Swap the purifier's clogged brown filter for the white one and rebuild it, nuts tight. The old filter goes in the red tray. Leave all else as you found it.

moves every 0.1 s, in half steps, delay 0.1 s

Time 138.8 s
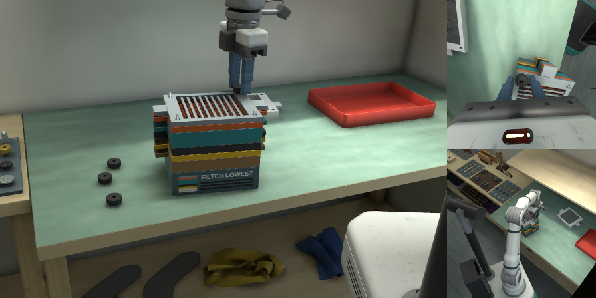C526 R513588489499600499528500404035e574489431

R500500500501618498500
R500500500499618498500
R500500500498618499500
R500500500500618500500
R501498498500618500500
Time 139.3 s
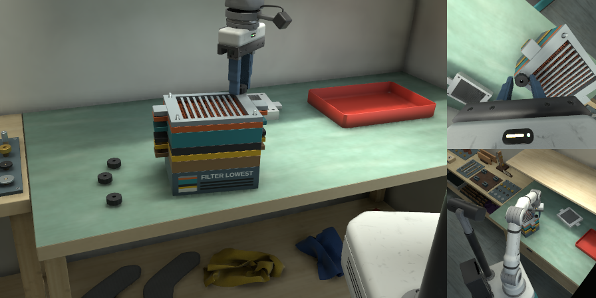C526 R513588489499600500432499427035e574489431

R500500500500618500500
R500500500500618500500
R500500500498618499500
R500498500498618499500
R500498500501618498500
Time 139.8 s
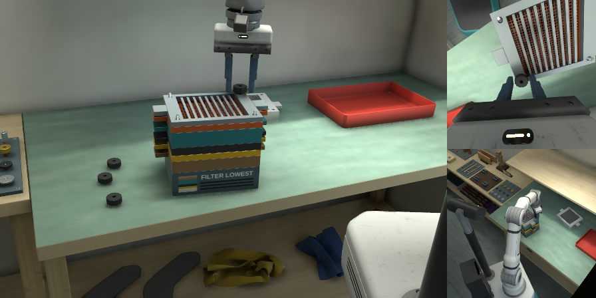C526 R513588489499600500403499523035e574489431

R500500500501616498500
R500500500500616500500
R500500500500618500500
R500500500500618500500
R501500498498618499500
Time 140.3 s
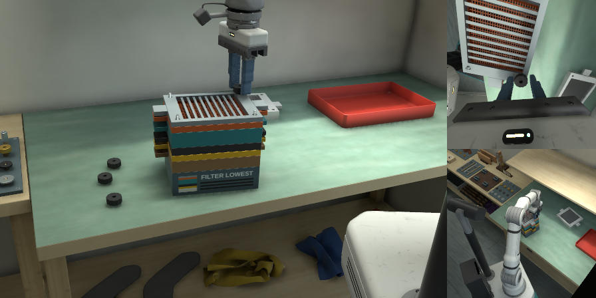C526 R513588489500600500470500595035e574489431

R500500500498618499500
R500498500500610500500
R500500500501572498500
hold
R500500500500504500500
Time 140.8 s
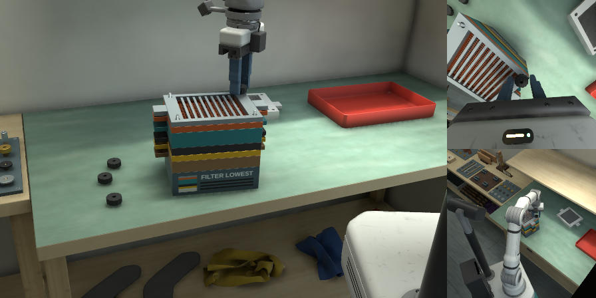C526 R513588489500600500551500586035e574489431

R500500500500500500483
hold
R500500500
hold
hold
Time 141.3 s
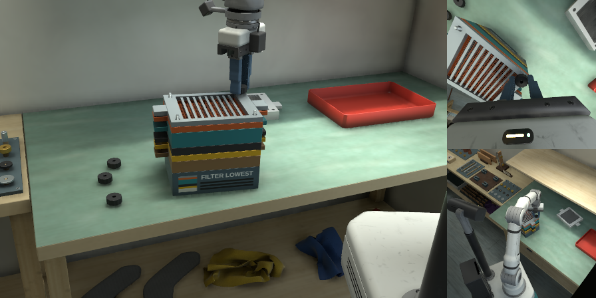C526 R513588489500600500552500586026e574489431

hold
R500498500499452502500
R500498500501406502500
R500498500501384502500
R500498500499384502500
R500498500500382500500
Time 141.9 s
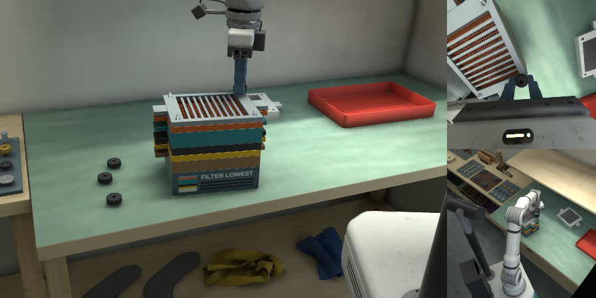C526 R513588489500600500492500600026e574489431

R500498500501382502500
R500498500501382502500
R500498500501382502500
R500498500501382502500
R500500500501382502500
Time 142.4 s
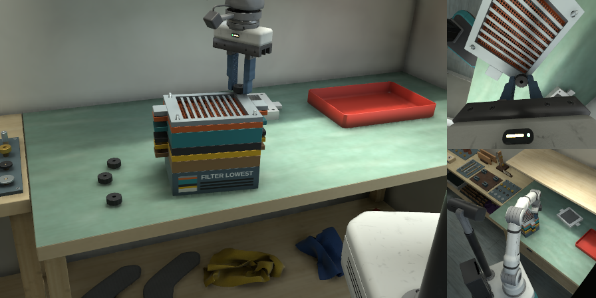C526 R513588489500600500410500543026e574489431

R500500500499382502500
R498498499499382502500
R498498499499382502500
R498498499499382502500
R498498499499382502500
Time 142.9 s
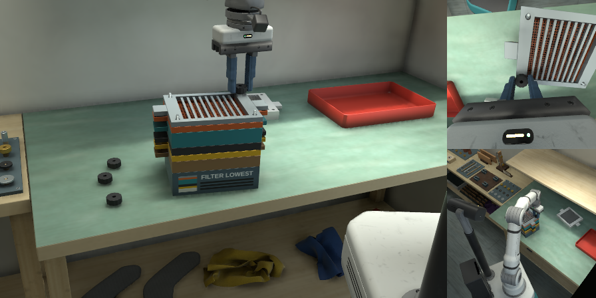C526 R513588489500600500417500444026e574489431

R498500499499382502500
R498500499499384502500
R498498499499384502500
R498498499499382502500
R498498499499382502500
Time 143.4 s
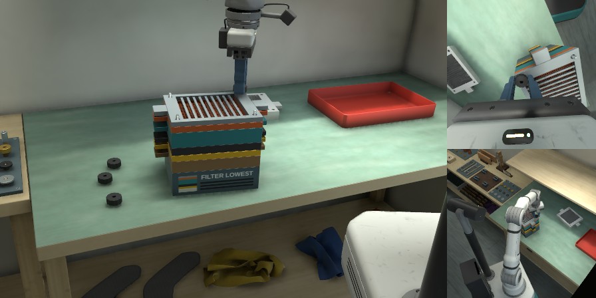C526 R513588489500600500506500400026e574489431

R498498499498382501500
R498500499498382501500
R498500499499382502500
R498498499499382502500
R498498499499382502500
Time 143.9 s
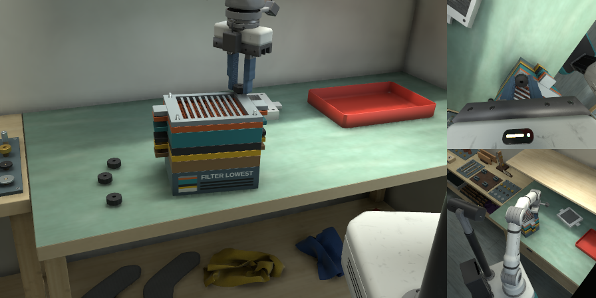C526 R513587489500600500590500455026e574489431

R498498499499382502500
R498498499499382502500
R498500499499390502510
R500500500499428502509
hold
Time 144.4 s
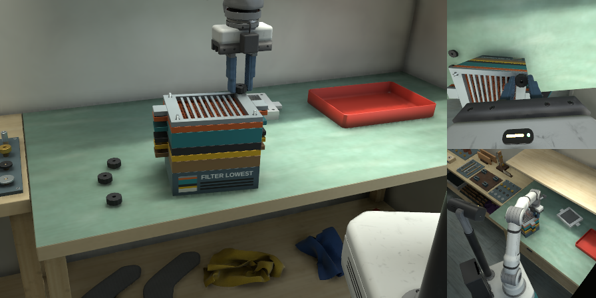C526 R513587489501600500586499551029e574489431

hold
hold
hold
hold
hold
R500498500500546500500
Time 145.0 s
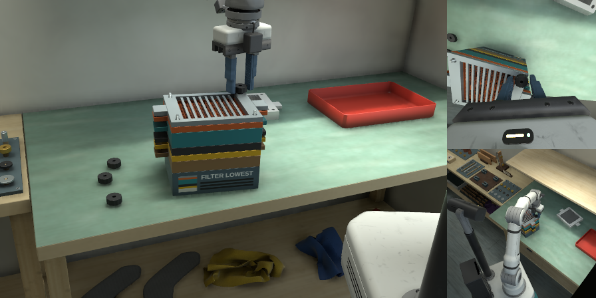C526 R513588489500600500583500555035e574489431

R500498500500592500500
R500500500500616500500
R501500498498616499500
R501500498498618499500
R500500500501618498500
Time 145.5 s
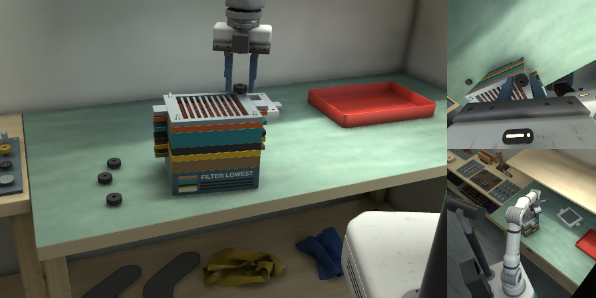C526 R513587489499600499594500466035e574489431

R500500500501618498500
R498500499500618500500
R500498500500618500500
R500498500500616500500
R500500500498616499500
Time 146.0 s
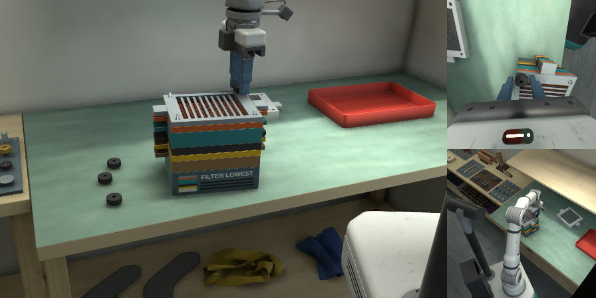C526 R513587489499600500518500402035e574489431

R500500500498618499500
R500500500501618498500
R500500500501618498500
R500500500500618500500
R500500500500618500500
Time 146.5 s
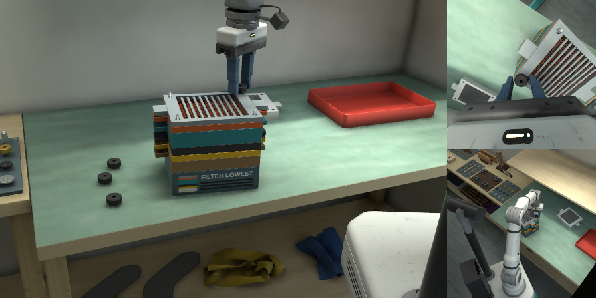C526 R513587489500600500424500435035e574489431

R500498500500618500500
R501498498498618499500
R500500500498618499500
R500500500500618500500
R500500500500618500500
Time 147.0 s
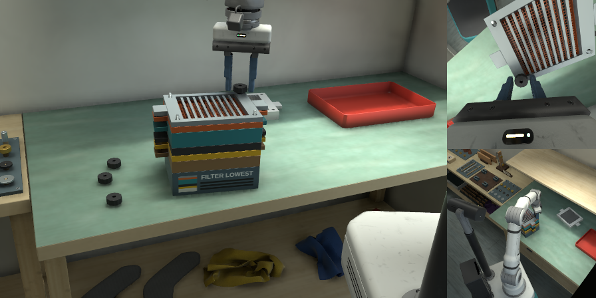C526 R513587489500600500405500533035e574489431

R501498498500616500500
R502500501500616500500
R500500500501618498500
R500500500501618498500
R500500500500618500500
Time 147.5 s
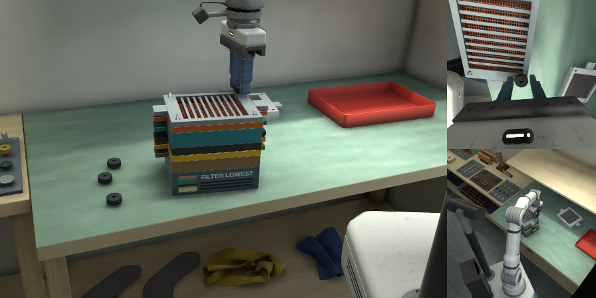C526 R513587489500600500480500598035e574489431

R500500500500618500500
R500498500500610500500
R500500500500572500500
hold
hold
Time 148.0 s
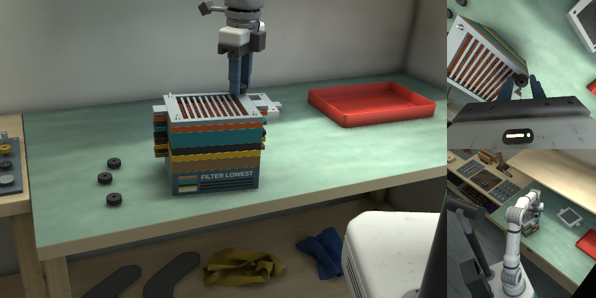C526 R513587489500600500551500586035e574489431

R500498500500500500483
hold
hold
hold
hold
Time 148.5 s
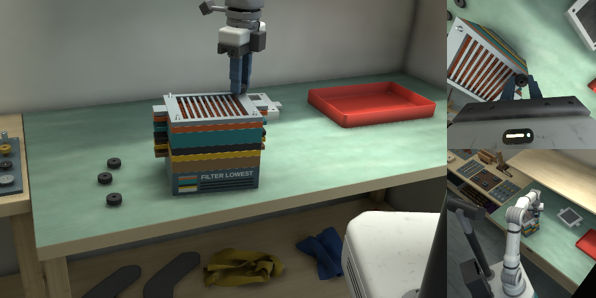C526 R513587489500600500551500586026e574489431

hold
R500500500500454500500
R500500500500406500490
R500500500500384500500
R500500500500382500500
R500500500500382500500
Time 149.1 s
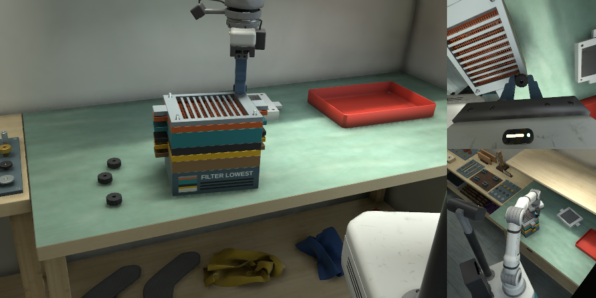C526 R513587489500600500481500598026e574489431

R500500500499382502500
R500500500499382502500
R500500500499382502500
R500500500500382500500
R500500500499382502500
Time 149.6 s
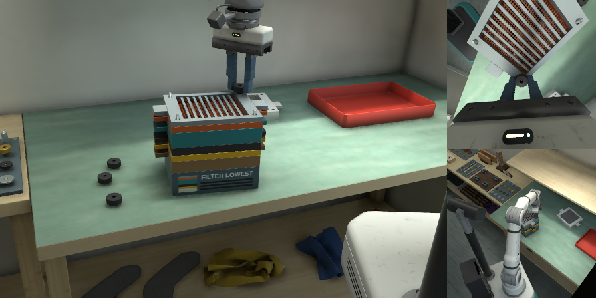C526 R513587489500600500406500533026e574489431

R500500500499382502500
R500500500499382502500
R498500499499382502500
R498500499499382502500
R498500499499384502500
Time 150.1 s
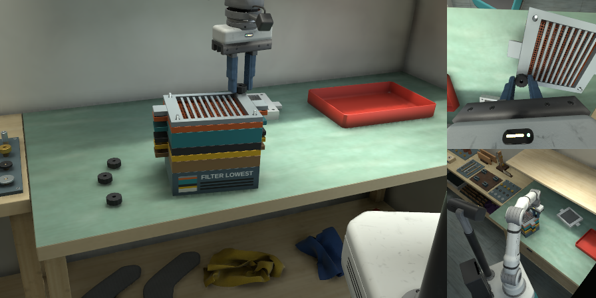C526 R513587489500600500424501435026e574489431

R498500499499384502500
R498500499499382502500
R498500499499382502500
R498500499498382501500
R498500499498382501500
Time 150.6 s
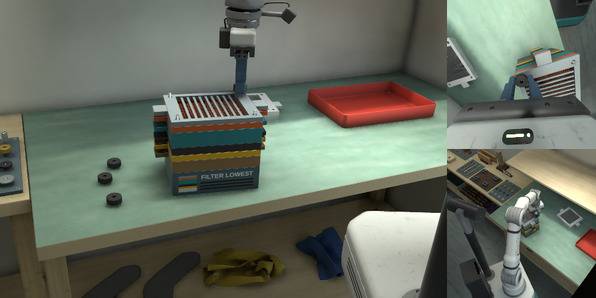C526 R513587489500600501517501401026e574489431

R498500499498382501500
R498500499498382501500
R498500499499382502500
R498500499499382502500
R498500499500382500500
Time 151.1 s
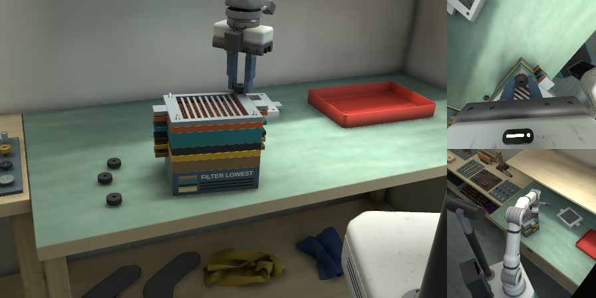C526 R513587489500600500594500465026e574489431

R499500498499382502500
R499500498499382502500
R499500498499390502510
R499500498499428502500
hold
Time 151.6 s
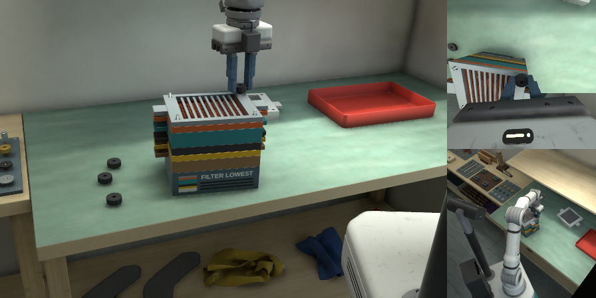C526 R513587489500600500584500554034e574489431

hold
hold
hold
R502500501500546500500
R502500501500592500500
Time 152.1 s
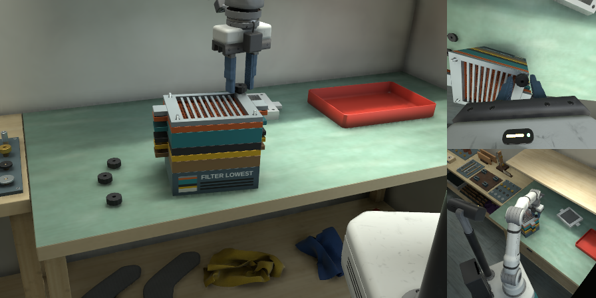C526 R513587489500600500589500546036e574489431

R500500500500616500500
R500498500498618499500
R500500500499618498500
R500500500501618498500
R500500500501618498500
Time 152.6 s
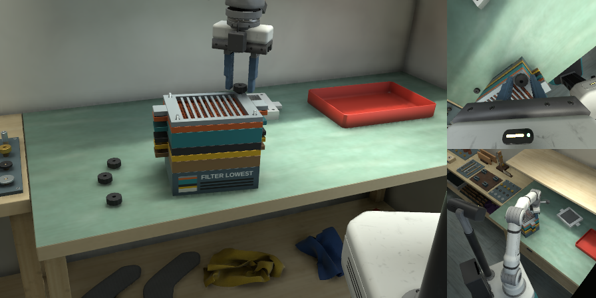C526 R513587489500600500585500447036e574489431

R500498500500618500500
R500500500500618500500
R500500500500616500500
R500500500500616500500
R500500500498618499500
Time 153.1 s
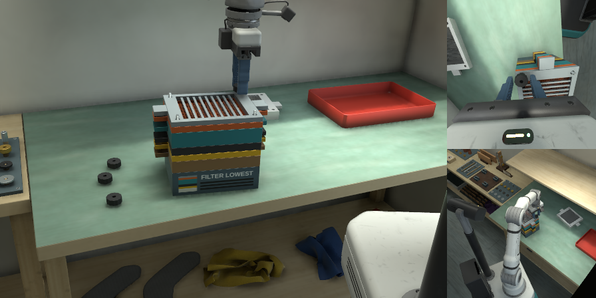C526 R513587489499600500498500400036e574489431

R500500500498618499500
R500500500500618500500
R502498501501618498500
R500498500500618500500
R500500500500618500500
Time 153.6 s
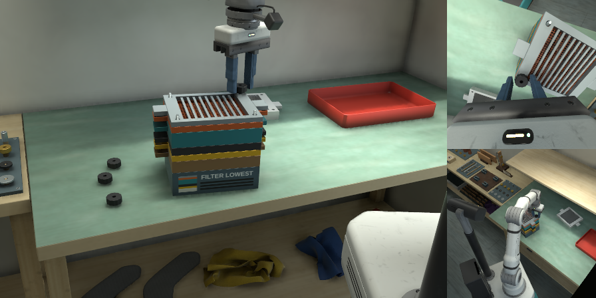C526 R513587489500600500412500452036e574489431

R500500500500618500500
R500500500498618499500
R500500500498618499500
R500500500500616500500
R500500500501616498500
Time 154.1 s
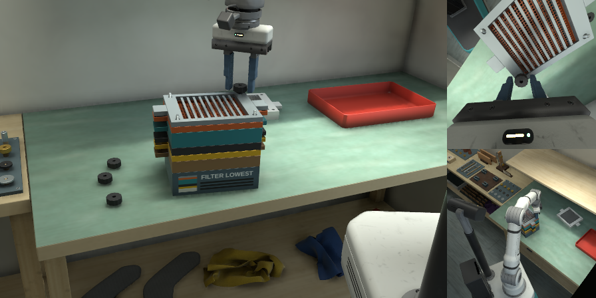C526 R513587489500600500414500551036e574489431

R501500498500618500500
R500500500500618500500
R500498500500618500500
R500500500500618500500
R500500500500618500500
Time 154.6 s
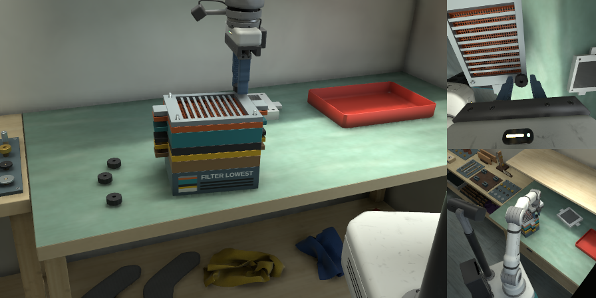C526 R513587489500600500501500600036e574489431

R500500500500610500500
R500498500500572500500
hold
hold
R500500500500500500482
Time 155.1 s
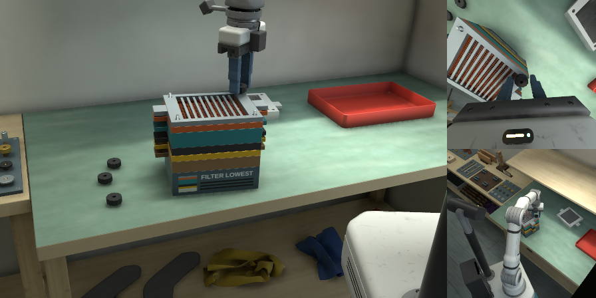C526 R513587489500600500551500586036e574489431

hold
hold
hold
hold
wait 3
R501500498500454500500
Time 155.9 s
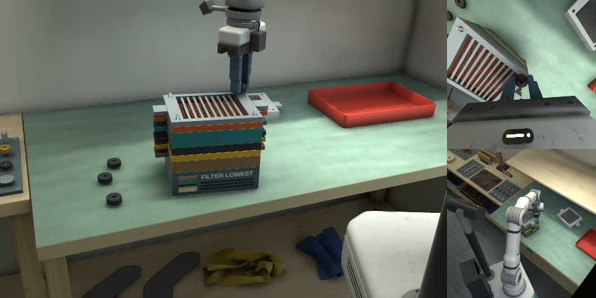C526 R513587489500600500551500586026e574489431

R500500500500406500500
R500500500500384500500
R502500501500382500500
R502500501500382500500
R502500501500382500500
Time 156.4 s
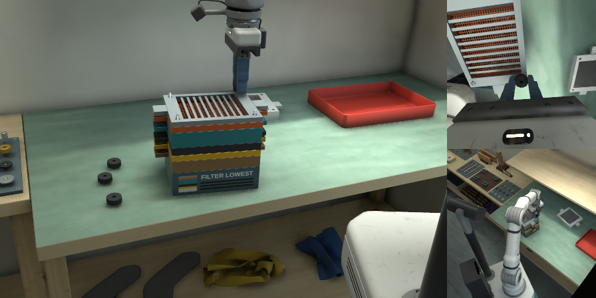C526 R513587489500600500461500592026e574489431

R502500501500382500500
R502500501499382502500
R500500500501382502500
R499500502501382502500
R499500502501382502500
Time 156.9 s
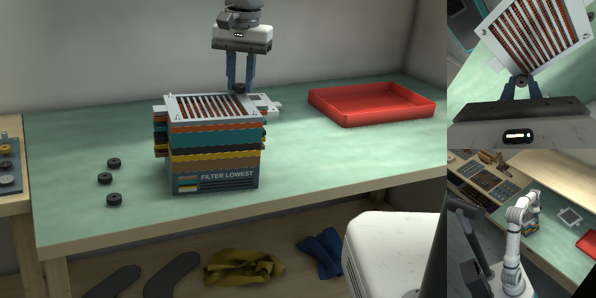C526 R513587489500600500401500513026e574489431

R499500502499384502500
R499500502499382502500
R499500502499382502500
R499500502499382502500
R499500502499382502500
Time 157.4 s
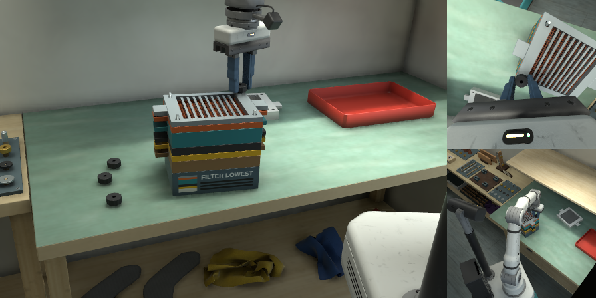C526 R513587489500600500439500421026e574489431

R498500499499382502500
R498500499499382502500
R498500499499382502500
R498500499499382502500
R498500499498382501500
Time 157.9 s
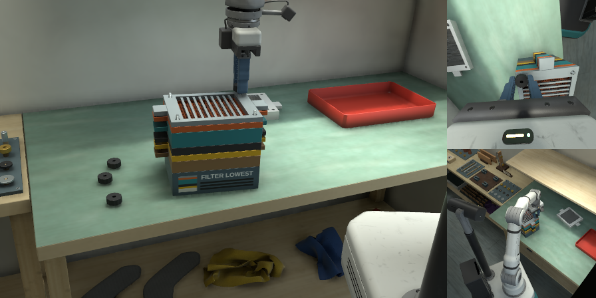C526 R513587489500600501537500407026e574489431

R498500499498382501500
R498500499499384502500
R498500499499384502500
R498500499499382502500
R501500498499382502500
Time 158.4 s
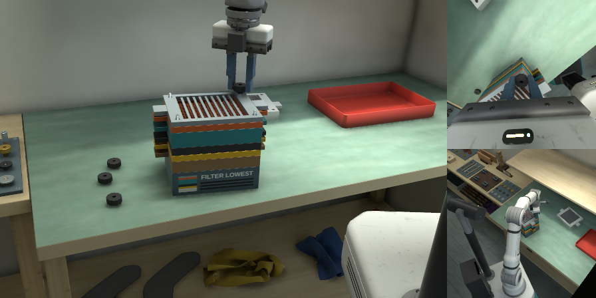C526 R513587489500600500599500485026e574489431

R501500498499382502500
R501500498499390502510
R501500498499428502509
R501500498499470502500
hold
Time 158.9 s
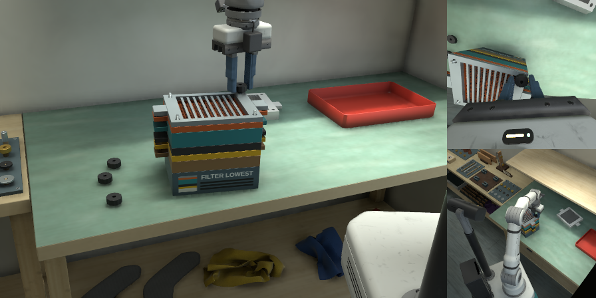C526 R513587489500600500583500556035e574489431

hold
hold
R500500500498548499500
R500500500498594499500
R500500500501616498500
R500498500501616498500
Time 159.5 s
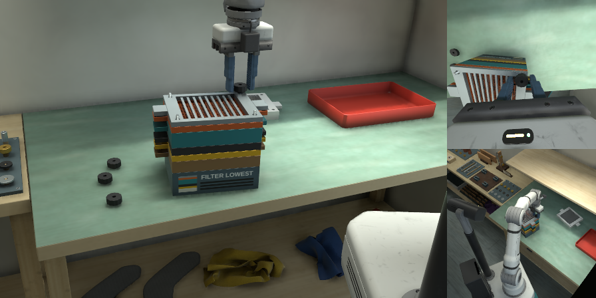C526 R513587489500600499599501517035e574489431

R500498500500618500500
R500500500500618500500
R500500500500618500500
R500500500500618500500
R500500500498618499500
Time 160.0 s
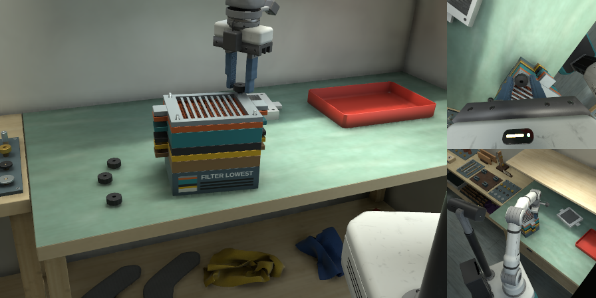C526 R513587489499600500565501424035e575489431

R500500500498616499500
R500500500501616498500
R500500500501618498500
R500498500500618500500
R500500500500618500500
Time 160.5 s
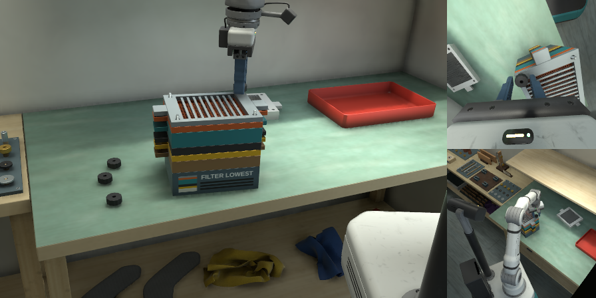C526 R513587489500600501467500406035e574489431

R500500500498618499500
R500500500498618499500
R500500500500618500500
R502500501500618500500
R501498498500618500500
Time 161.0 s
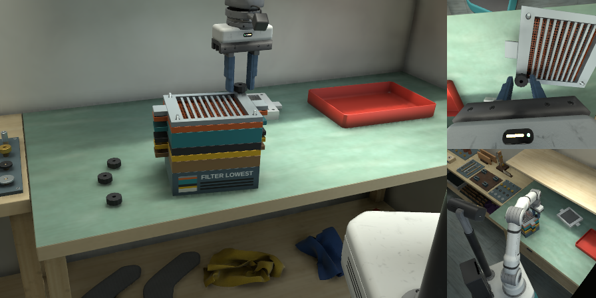C526 R513587489500600500402500481035e574489431

R500500500500618500500
R500500500500616500500
R500500500500616500500
R500498500498618499500
R500500500498618499500
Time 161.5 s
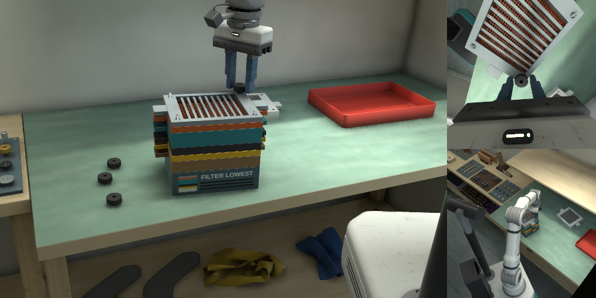C526 R513587489500600500434500575035e574489431

R500500500500618500500
R500500500501618498500
R501498498501618498500
R500500500500610500500
R500500500500572500500
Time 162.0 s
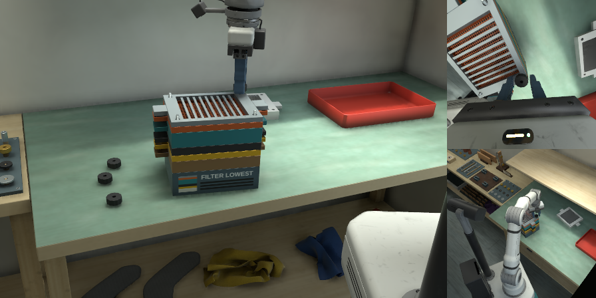C526 R513587489500600500531500595035e574489431

hold
hold
R500500500500500500483
hold
hold
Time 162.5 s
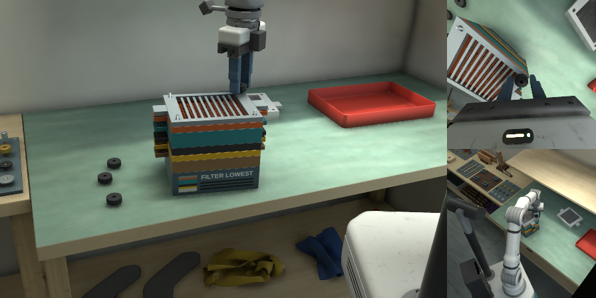C526 R513587489500600500552500586032e574489431

hold
hold
hold
R500498500500456500490
R500498500500412500500
R500498500499390502500
